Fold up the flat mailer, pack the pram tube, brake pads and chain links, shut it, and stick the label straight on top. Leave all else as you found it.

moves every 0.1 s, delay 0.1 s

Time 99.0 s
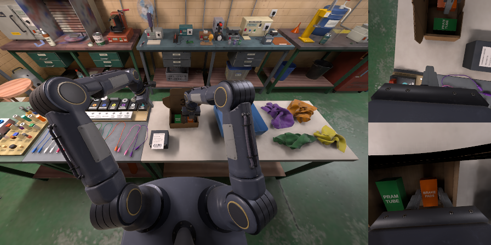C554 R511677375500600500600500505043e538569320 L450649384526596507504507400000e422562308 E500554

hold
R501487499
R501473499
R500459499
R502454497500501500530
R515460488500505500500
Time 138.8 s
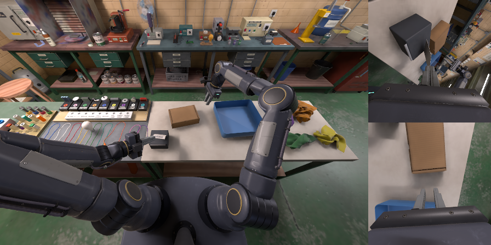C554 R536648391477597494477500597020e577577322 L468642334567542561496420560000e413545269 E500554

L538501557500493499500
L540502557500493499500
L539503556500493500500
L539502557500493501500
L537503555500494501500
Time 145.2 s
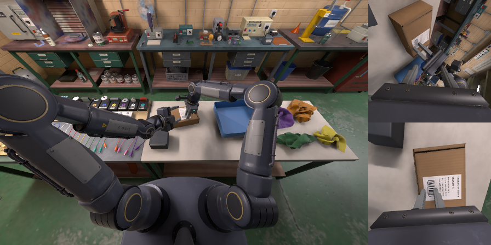C554 R505664376480598496477500597020e565576325 L493634358556542571486420559060e427545286 E500554

R499485503
R495483518
R492490532
R491500535
R493506528
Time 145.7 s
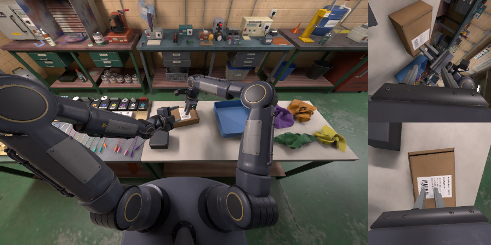C554 R502659386480598495476500597020e559581328 L493634358556542571486420559060e427545286 E500554

R496513515
R499516505
R500512500
R501504499
R501495499
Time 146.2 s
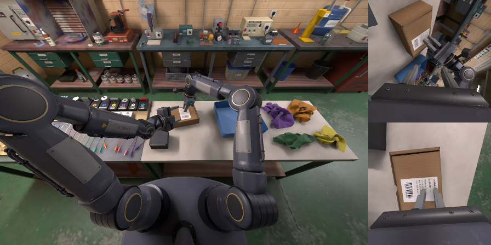C554 R501663390480598495476500597020e556585331 L493634358556542571486420559060e427545286 E500554

R504482499500500500540
R514468497500500501500
R526462494 L501498498501500500500
R536463493499500502500
R537468493499500502500
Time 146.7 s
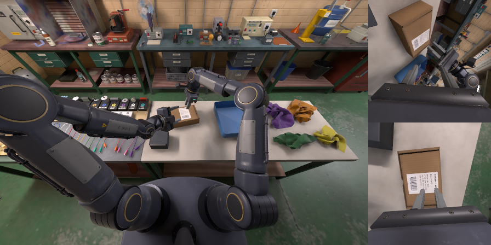C554 R510650389478598495476500597046e563578326 L494634358556542571486420558060e427545286 E500554

R532474493
R523481495500500501500
R512490497
R504496499
hold
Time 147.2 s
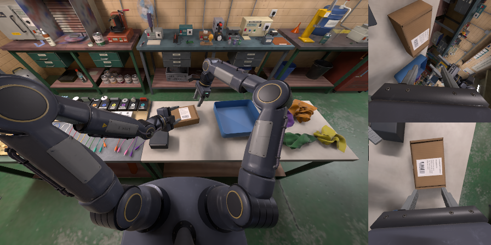C554 R520642387477597494476500597060e570573321 L493634358556542571486420558060e427545286 E500554

hold
hold
hold
hold
hold
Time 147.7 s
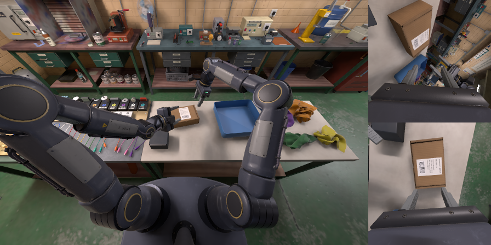C554 R520642387477597494476500597060e570573321 L494634358556542571486420558060e427545286 E500554

hold
hold
hold
hold
hold
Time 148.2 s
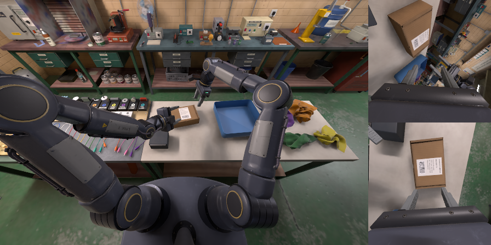C554 R520642387477597494476500597060e570573321 L494634358556542571486420558060e427545286 E500554

done
